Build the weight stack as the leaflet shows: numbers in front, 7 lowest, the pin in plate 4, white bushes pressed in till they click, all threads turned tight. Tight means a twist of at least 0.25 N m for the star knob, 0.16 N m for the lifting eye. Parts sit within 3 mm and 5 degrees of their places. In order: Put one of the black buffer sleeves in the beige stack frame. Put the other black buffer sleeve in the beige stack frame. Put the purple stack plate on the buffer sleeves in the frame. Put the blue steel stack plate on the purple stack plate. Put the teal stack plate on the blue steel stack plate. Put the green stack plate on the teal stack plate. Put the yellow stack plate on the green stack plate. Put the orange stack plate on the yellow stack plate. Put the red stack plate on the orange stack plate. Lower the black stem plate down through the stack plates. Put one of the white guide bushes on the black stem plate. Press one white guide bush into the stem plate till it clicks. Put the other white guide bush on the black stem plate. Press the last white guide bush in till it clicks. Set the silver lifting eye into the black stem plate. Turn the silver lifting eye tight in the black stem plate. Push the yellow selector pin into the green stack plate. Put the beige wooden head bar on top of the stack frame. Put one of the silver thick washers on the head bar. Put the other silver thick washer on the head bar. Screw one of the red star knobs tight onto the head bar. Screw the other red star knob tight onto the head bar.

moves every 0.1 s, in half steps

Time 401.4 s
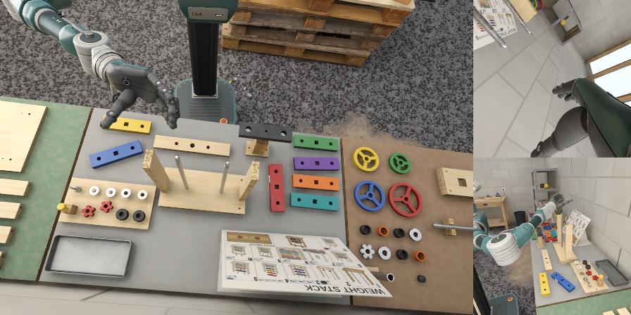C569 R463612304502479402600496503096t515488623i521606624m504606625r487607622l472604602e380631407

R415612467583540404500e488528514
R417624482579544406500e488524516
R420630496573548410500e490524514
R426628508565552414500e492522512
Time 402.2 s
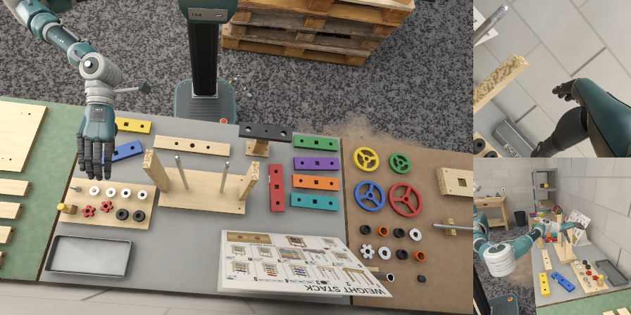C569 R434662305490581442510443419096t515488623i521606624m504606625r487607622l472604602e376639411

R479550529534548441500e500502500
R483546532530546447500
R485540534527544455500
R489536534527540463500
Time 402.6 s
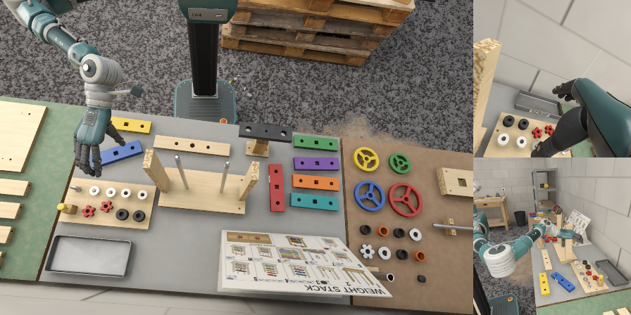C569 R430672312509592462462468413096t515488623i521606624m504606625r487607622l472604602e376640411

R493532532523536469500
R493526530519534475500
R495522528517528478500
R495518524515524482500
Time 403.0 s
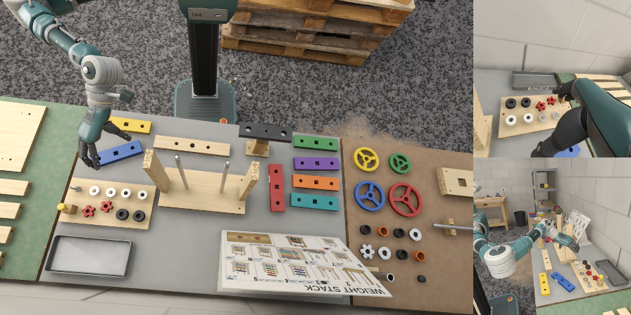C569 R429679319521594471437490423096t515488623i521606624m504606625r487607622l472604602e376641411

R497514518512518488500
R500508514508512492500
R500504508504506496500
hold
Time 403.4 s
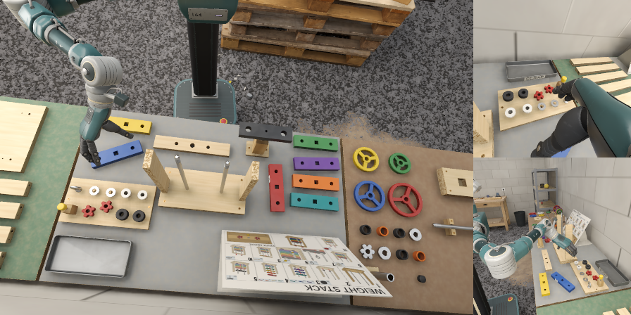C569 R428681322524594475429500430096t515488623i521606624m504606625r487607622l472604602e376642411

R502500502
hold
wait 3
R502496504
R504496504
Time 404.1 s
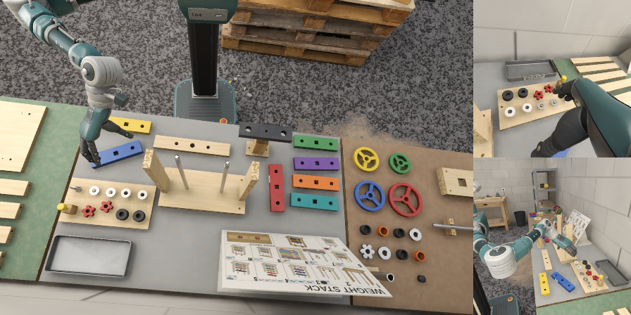C569 R428681322524594475429500430096t515488623i521606624m504606625r487607622l472604602e377642411

hold
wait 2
Rm500499500
Ri498500500m500488501r500494501l500499501
Ri496500500m500457488r500467498l502482507
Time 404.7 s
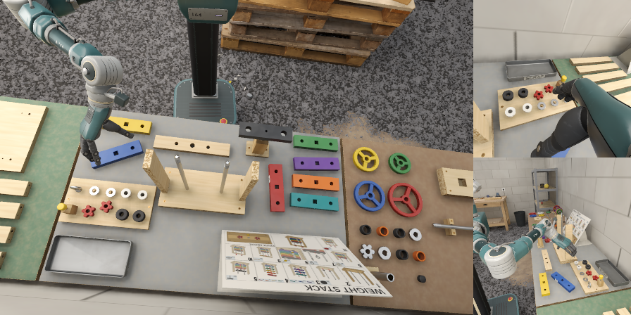C569 R428681322524594475429500430096t515488623i521606624m504603626r488605622l472604602e377642411

Ri495500500m501442464r502438474l505451500
Rm502457455r502445453l507438474
Ri498500500m502481466r503470452l505457454
Rl503485459
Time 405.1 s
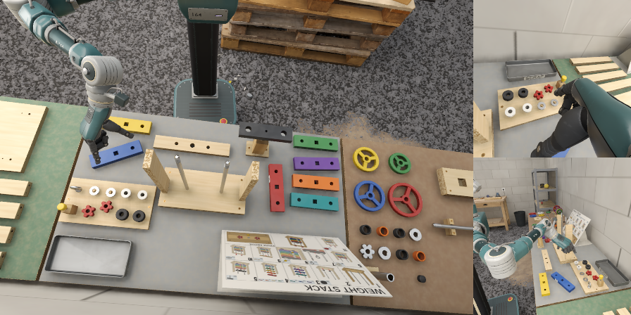C569 R428681322524594475429500430072t515488623i516604624m506545582r490540579l478539580e377642411

Rm500498493r500499491l500500480
Rm500500495
R502502494500496500500t500505501i500495501m500500497r500501496l500500498
R507512478498488498500t500510502i500490502
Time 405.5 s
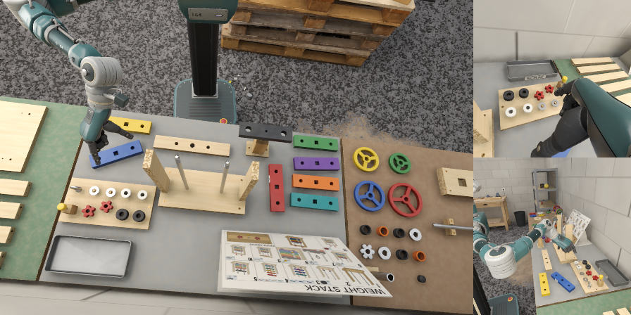C569 R429682321525594476431500428067t515491624i515602625m506544575r490540568l478539560e377642411

R511526460496478496500t500512501i500488501
R514536444496470494500t500513500i500487500
R518540435496464494500t500510500i500489500e515512476
R522542429496462494500t500511500i500488500e519510471
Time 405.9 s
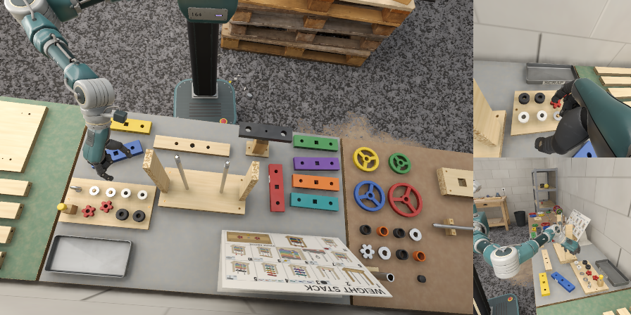C569 R432690308534592481449501414044t515506625i516586625m506544575r490540566l478539560e379644407

R522544429496462494500t500503500i500499500
R522544429496462492500t500511500i500490500m500500499r500500499l501500499
R522542429496462492500t499500500i500498500m500500499r501500500l501500500
R522542429494464492500t500503500i500495500m500499500
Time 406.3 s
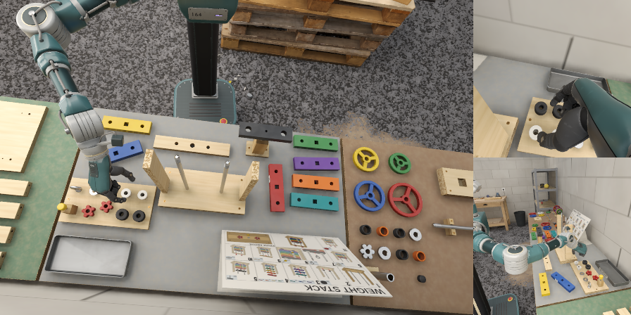C569 R436699293543590491475502403034t515513625i515579626m506544574r490540566l479539559e386648398

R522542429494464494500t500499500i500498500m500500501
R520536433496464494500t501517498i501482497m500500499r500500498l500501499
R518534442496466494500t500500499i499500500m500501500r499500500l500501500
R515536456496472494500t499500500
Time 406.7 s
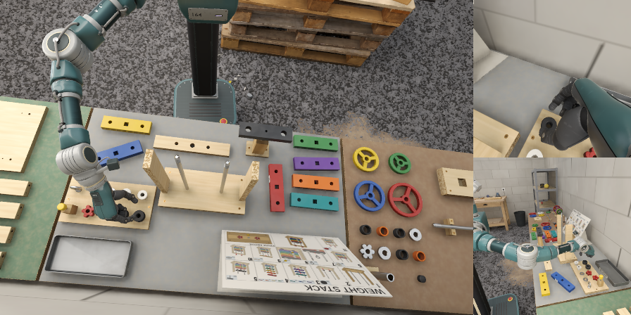C569 R440706281548588500498501400020t515521624i516568624m506544574r490540565l479539559e399657386

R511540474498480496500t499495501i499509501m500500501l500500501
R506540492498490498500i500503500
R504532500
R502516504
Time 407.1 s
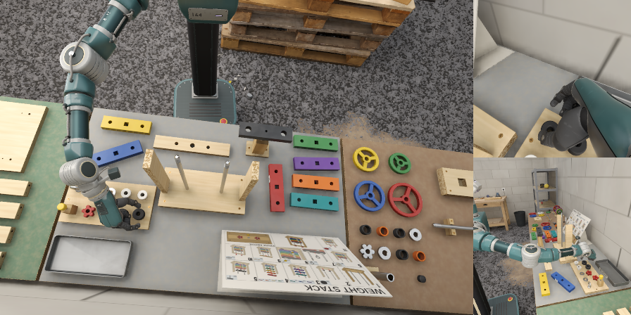C569 R441715278550586504507500400030t515516625i515578625m506544575r490540566l479539560e409663382

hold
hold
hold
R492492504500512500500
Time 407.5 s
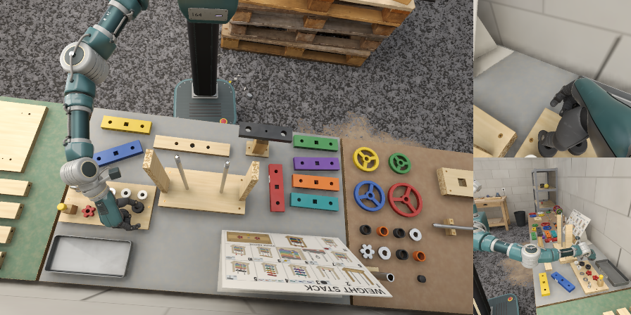C569 R441715278550587503506500400030t515516625i515578625m506544575r490540566l479539560e409663382

R484486508500526500500e463482517
R480482509500534500500e455470525
R480480511500536500500
R480482509500538500500
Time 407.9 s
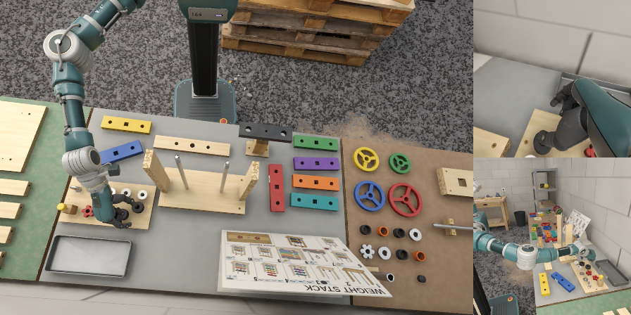C569 R437713279549587492485500401030t515516625i515578625m506544575r490540566l479539560e400658386

R478482509500538500500
R478482509500538500500
R478484509500538500500
R480496509502538500500
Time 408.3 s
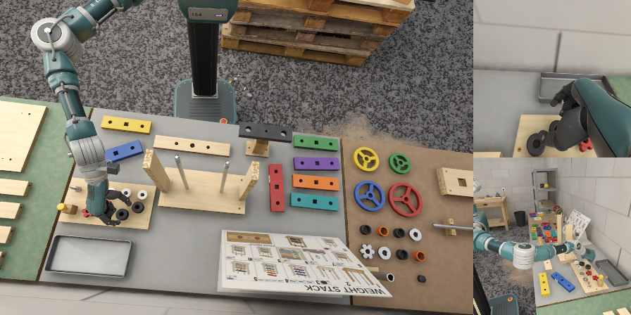C569 R430709280544587477455499411030t515516625i515578625m506544575r490540566l479539560e394652390

R482512507502536500500
R488526504500524500500
R496532504500512500500
R502522504
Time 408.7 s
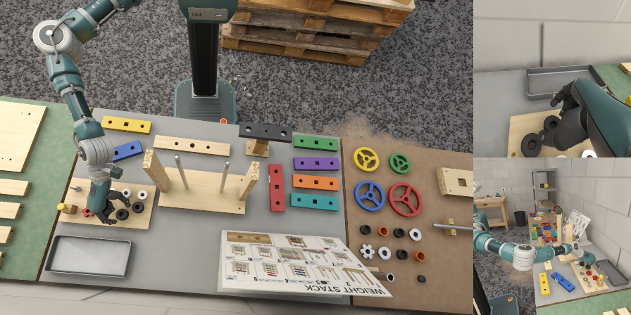C569 R428715280540587472442500418030t515516625i515578625m506544575r490540566l479539560e394653390

R502506502
hold
hold
R504510502500500502500
R504522502502500502500
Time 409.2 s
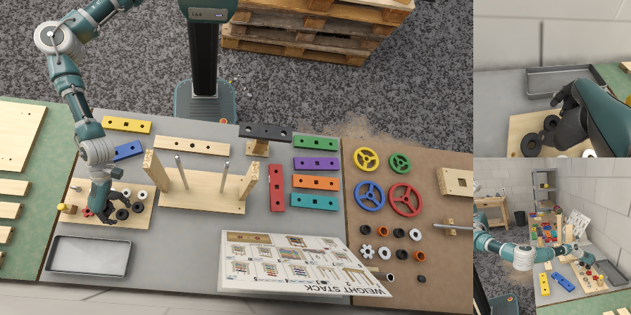C569 R428716280540587471442500418030t515516625i515578625m506544575r490540566l479539560e395654390

R504530502502500502500
R504528500502500502500
R502524502e510506492
R502528504
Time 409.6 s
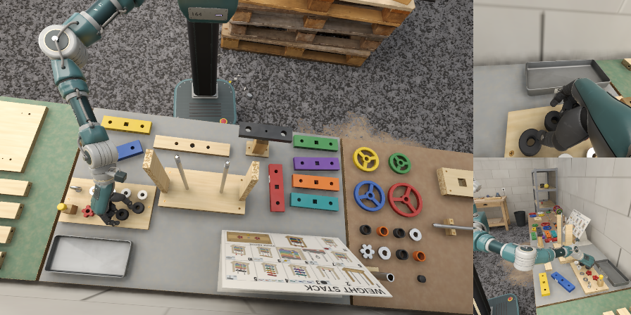C569 R428720280539588472442500418030t516516625i515578625m506544575r490540566l479539560e396656388

Rt498501500i500494500
R504524502i500489500
Rt495505499i501496499m500500499
Rt495508499i501497499m500500498r500500498l500500498
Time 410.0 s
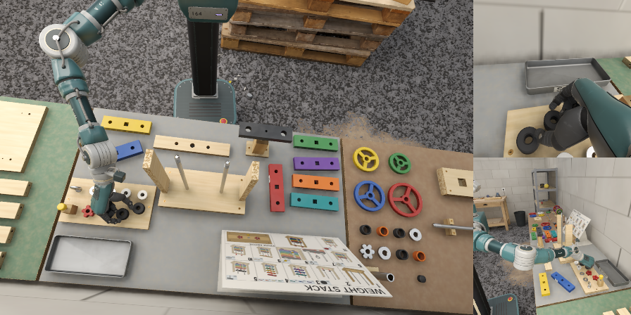C569 R428721280540587473442501418025t521516624i515570625m506544574r490540566l479539560e397656388

Rm500500497r500500497
Rm500500497l500500497
Rm500500497r500501498l501500498
Rr500501498
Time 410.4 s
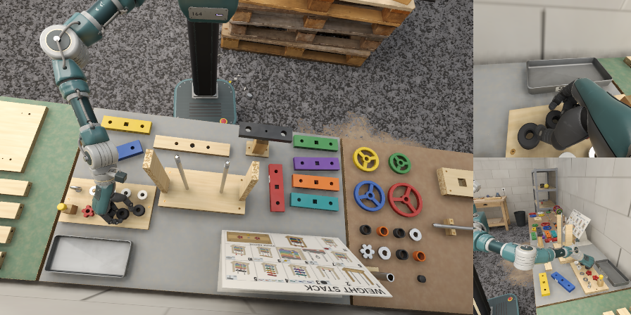C569 R429721280540587473442501418020t523521624i516570625m506544571r490540563l478540557e397656388

hold
hold
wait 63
R500500502
R500478502
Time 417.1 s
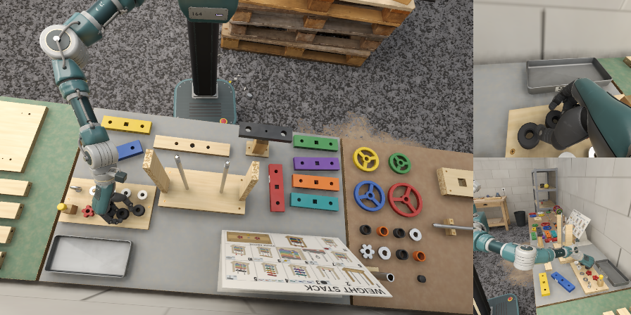C569 R429721280540588473442501418019t522523623i516570625m506544570r490541562l479540556e397656388

R504450502498500502500t494501500
R510426504t498506499i500495499
R520416505498498500500t499507499i500494499m500500499r500500499l500500499e494464500
R532410501t499501501i499499501m500500505r500499504l500499503e502462494
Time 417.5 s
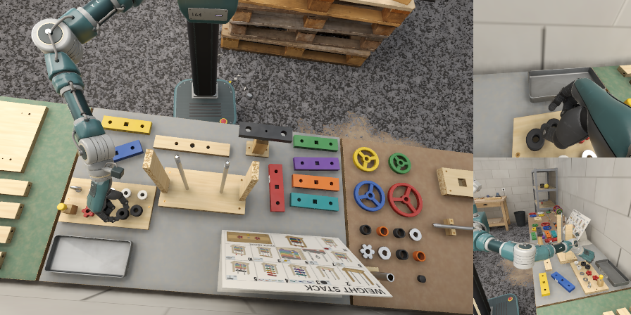C569 R429711280540588472442500418014t516527623i516567624m506544570r490541562l479540556e394651389

R542404497500498500500t499499501i499500501e510462486
R548402497500498500500t500503500i500497500m500500503r500500503e514464484
R550400497500496502500t500500501i500499500m500500501r500500501
R550398497t500505499i500495499l500501500
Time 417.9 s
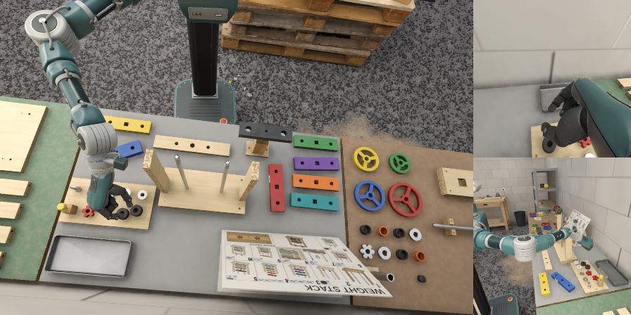C569 R439688279540588473444500417010t515529624i516565625m506543574r490540565l479539559e397642387

R552400500500496500500t500498501i499502501e525460483
R554402502e529456481
R560406506498498500500l501500501e528456485
R566410510498496500500
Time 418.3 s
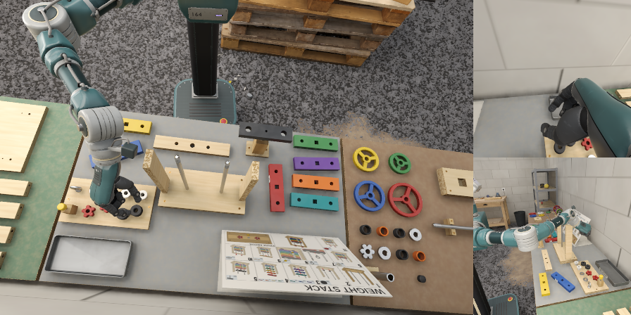C569 R451667278541587473445500416012t515528625i515566626m506543574r490540566l479539559e402633383

R572416516
R575420520500496500500
R581426526500494502500
R583432530500494502500e538464487
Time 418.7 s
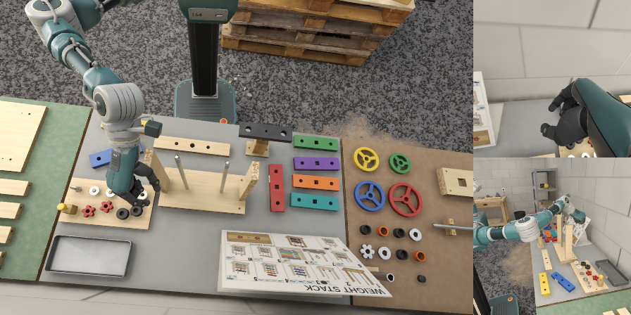C569 R466650282541587475448499414012t515528625i515566626m506543574r490540566l479539560e409625380

R587438537500496500500e540460489
R589444539500496500500
R591446539500494500500
R593448539500494500500
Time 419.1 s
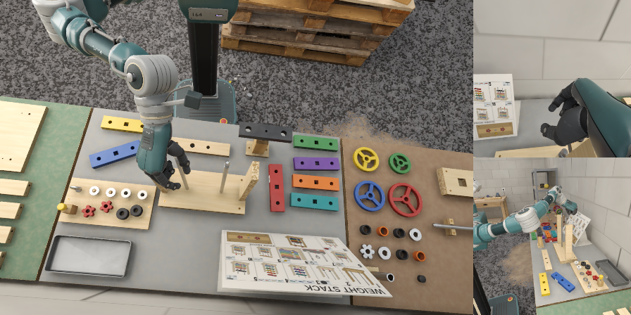C569 R482639288542587476451499413012t515528625i515566626m506543574r490540566l479539560e418617378

R595456541500494500500e552468492
R595464543500494500500
R585480541500494500500
R573494532500494500500
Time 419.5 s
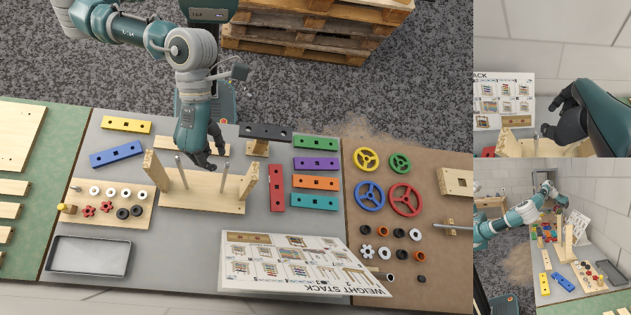C569 R502631296543587477455499411012t515528625i515566626m506543574r490540566l479539560e429612376

R545512519
R524524511500498500500
R508520506
hold
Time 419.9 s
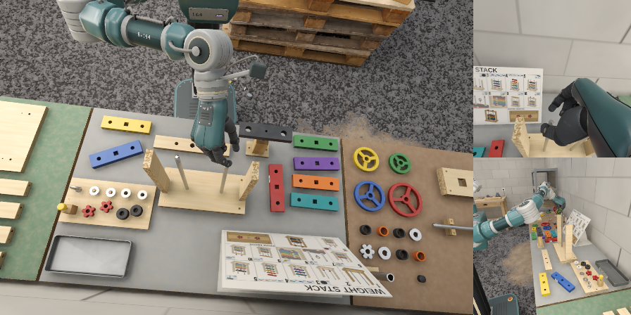C569 R511634300544587479457499410012t515528625i515566626m506543574r490540566l479539560e432613375

hold
hold
R486502494t500496500i500504500
R467508481t500490500i500510500
R443514468500496502500t500489500i500511500e466514505
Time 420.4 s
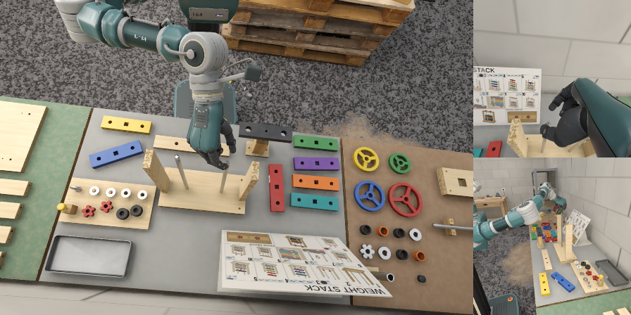C569 R507635298544587479457499410018t515524625i515570626m506543574r490540566l479539560e430614375

R427518462500492504500e458516507
R413520461502488506500e452524509
R409520463502484508500e452530509
R407520463502482508500e458526509
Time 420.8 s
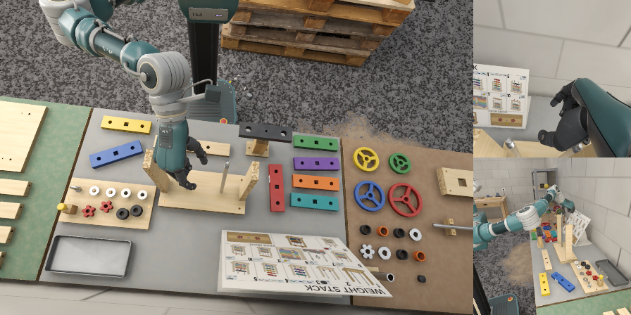C569 R489639290542589483465499406029t515516625i515578626m506543574r490540566l479539560e420618377

R407520463502482508500
R407524465502482508500
R409528467500482510500
R413538469500482510500
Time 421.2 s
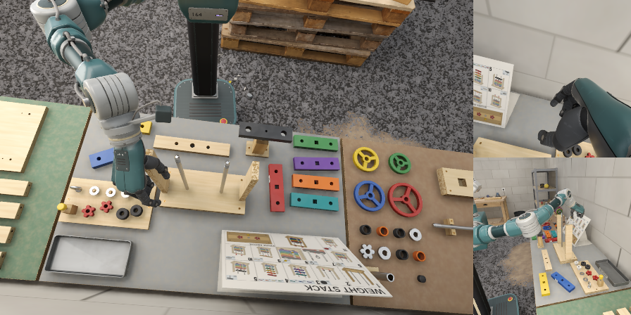C569 R469645282538592490478498402030t515516625i515578626m506543574r490540566l479539560e413624379

R419550474502480510500
R427562482502478510500e484532502
R434574488500478512500
R446584496498480512500
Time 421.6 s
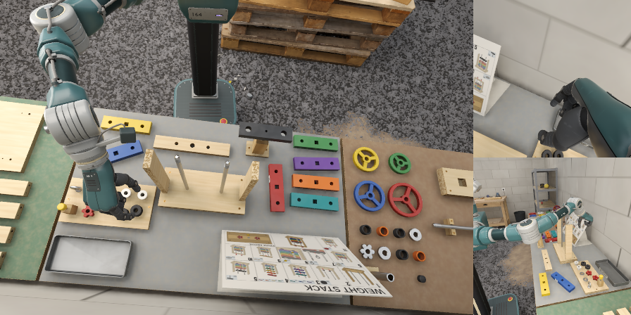C569 R452658278532595497494499400030t515516625i515578626m506543574r490540566l479539560e409631380

R458592501500480510500
R468598507500480510500
R478600513500480510500
R483600518498480510500e484546510
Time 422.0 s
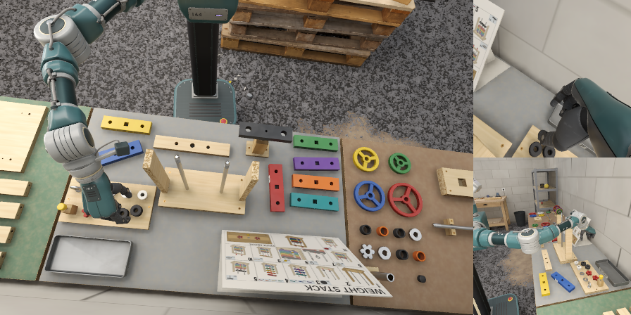C569 R444679279525597501509498400030t515516625i515578626m506543574r490540566l479539560e405641381

R486602516498482508500e490540506
R486602516500482508500
R488600516500484508500
R492590514498488506500
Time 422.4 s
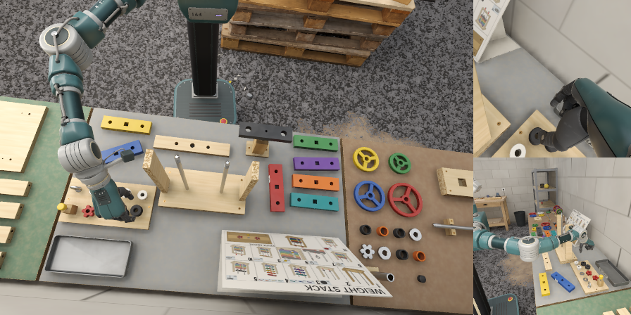C569 R440701282519598503522499402030t515516625i515578626m506543574r490540566l479539560e403650383

R496576510498492504500
R498558506
R502540504500498502500
R502520502
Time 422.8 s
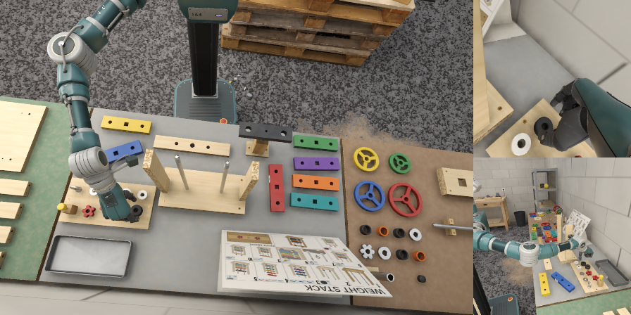C569 R439714283517599503526499403030t515516625i515578626m506543574r490540566l479539560e403657383

hold
R502498502
hold
hold
R500508502502500500500
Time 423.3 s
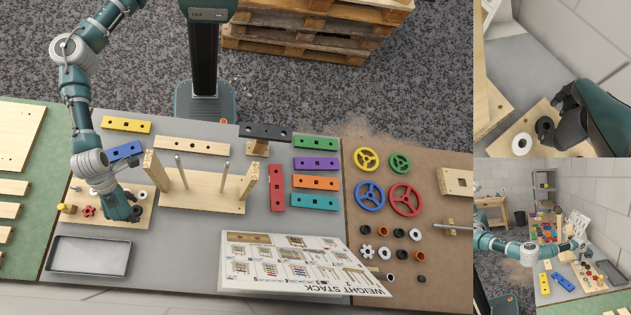C569 R439715283516599503526499404030t515516625i515578626m506543574r490540566l479539560e404657383

R498520502504500500500
R500526502504500500500
R502524502
R502524504
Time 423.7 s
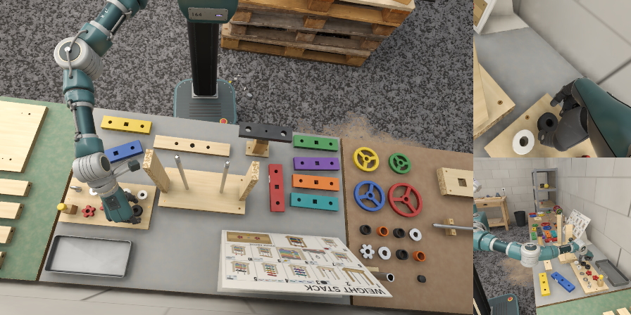C569 R439721283516598506526501404030t515516625i515578626m506543574r490540566l479539560e406660382

R500520504
R502510502
hold
hold
Rt500505500i500496500
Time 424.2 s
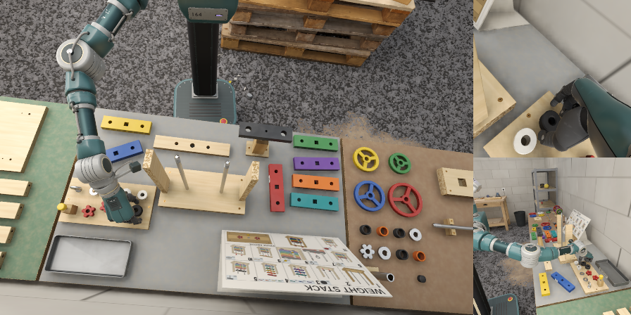C569 R439723283516598506526501404030t515516625i515578626m506543574r490540566l479539560e407661382

Rt500507500i500491500
Ri500489500
Rt500505500i500493500
Rt500505500i500498500
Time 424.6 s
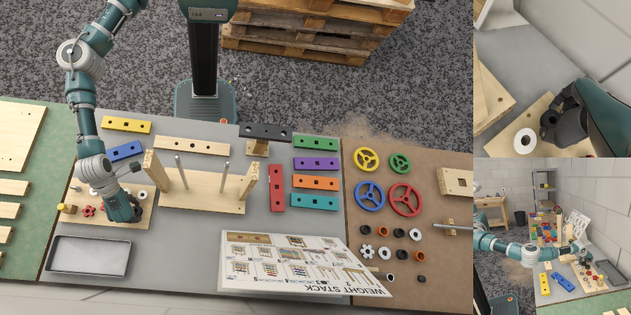C569 R439723283516598506526501404019t515522625i515569626m506543574r490540566l479539560e407661382

Rt500507498i501492498m500500499l500500499
Rt501514496i502484495m500500497r500500497l500500497
Rt501519494i503478493
Rt502520495i503480494m500500497r500500497l501500497
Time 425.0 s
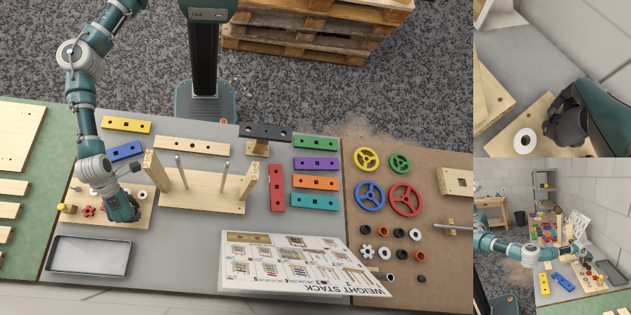C569 R439723283516598506526501404004t516532622i516558623m507543572r490540564l479539557e407661382

Rt501513497i502489497m500500497r500500497l501501498
Rt499489504i498515505m500500502r500500502l500500502
Rm500499503r500501504
Rt499489503m500500504l500500503
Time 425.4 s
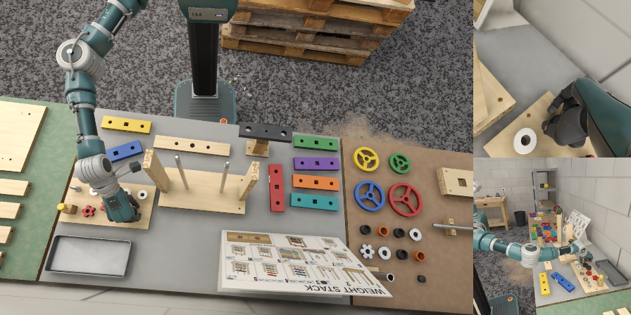C569 R439723283516598506526501404005t515532623i516562625m507543572r490540564l479539558e407661382

Ri499505501l500500502
hold
hold
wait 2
R502484504t500497500i500503500
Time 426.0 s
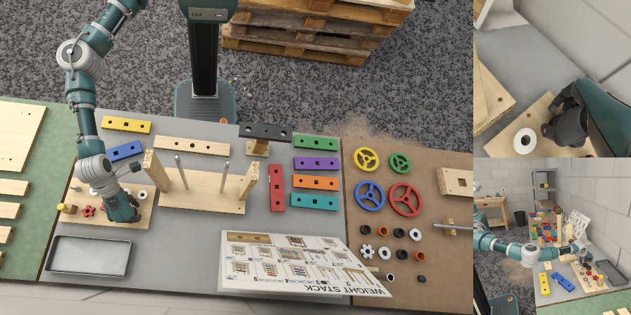C569 R439723283516598506526501404013t515527624i515566626m507543574r490541566l479539560e407661382

R500468504500502500500t500491500i500509500
R496466502500510496500t500489500i500511500
R492474502500522492500
R488486502500530492500
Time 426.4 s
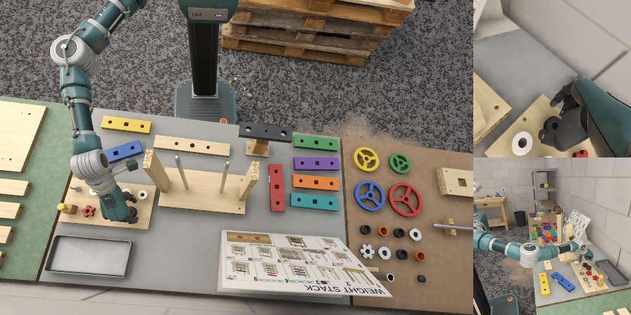C569 R437717283520598504516501401028t515517624i515577626m507543574r490541566l479539560e404659383

R488494504500532492500
R488498504500532490500
R488498502498532490500
R488498504498532490500
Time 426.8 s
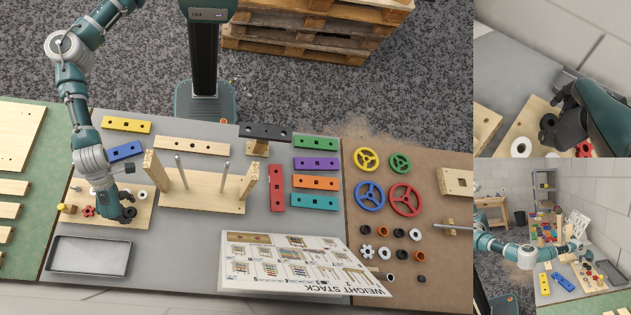C569 R435717283526596499495500400029t515516624i515578626m507543574r490541566l479539560e400658386

R488498504500532490500
R490496504500528492500e492492506
R494498502500522494500
hold
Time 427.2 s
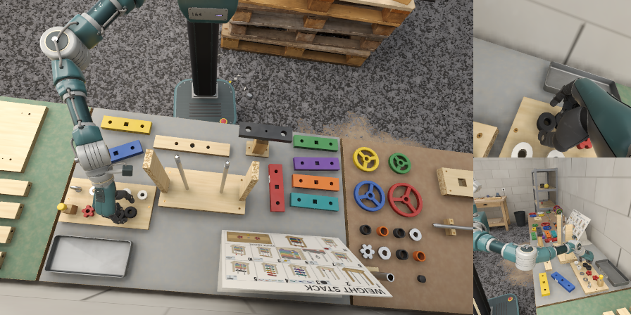C569 R433716282532595492474501404029t515516624i515578626m507543574r490541566l479539560e398656388

R500500502500504500500
hold
R502498504
hold
hold
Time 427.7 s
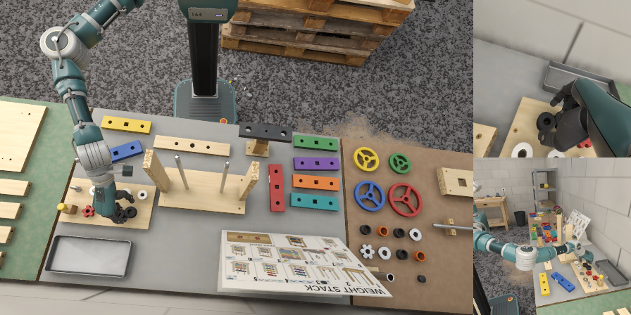C569 R432716282531595492473501404029t515516624i515578626m507543574r490541566l479539560e397657388

R502508502
R502518502
R502524502
R502522502498502500500
